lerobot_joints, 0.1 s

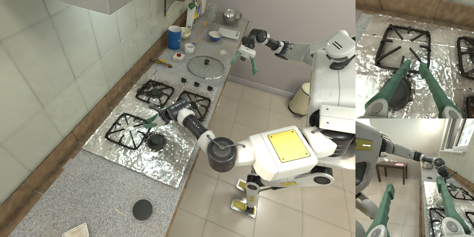R joints 63 52 -27 116 -52 42 -133, 453 -130 337, -15 99 -7, 96 16 24, 124. L joints 97 34 -79 73 -48 -37 -67, 824 311 83, 66 5 -75, 7 -100 0, 26. Torso joints 491. Camera 411 907 991, 24 -60 -76, -90 -44 7
{"right_j1.pos": 63.3, "right_j2.pos": 51.6, "right_j3.pos": -26.9, "right_j4.pos": 115.6, "right_j5.pos": -52.3, "right_j6.pos": 41.7, "right_j7.pos": -132.7, "right_grip.pos": 100, "left_j1.pos": 97.1, "left_j2.pos": 34.3, "left_j3.pos": -78.5, "left_j4.pos": 72.7, "left_j5.pos": -48.2, "left_j6.pos": -37.1, "left_j7.pos": -67.2, "left_grip.pos": 21, "t1.pos": 490.8}

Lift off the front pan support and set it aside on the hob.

{"right_j1.pos": 63.2, "right_j2.pos": 51.7, "right_j3.pos": -26.9, "right_j4.pos": 115.6, "right_j5.pos": -52.3, "right_j6.pos": 41.7, "right_j7.pos": -132.7, "right_grip.pos": 100, "left_j1.pos": 96.1, "left_j2.pos": 32.1, "left_j3.pos": -77.1, "left_j4.pos": 78.6, "left_j5.pos": -54.4, "left_j6.pos": -42.7, "left_j7.pos": -59.4, "left_grip.pos": 21, "t1.pos": 490.8}
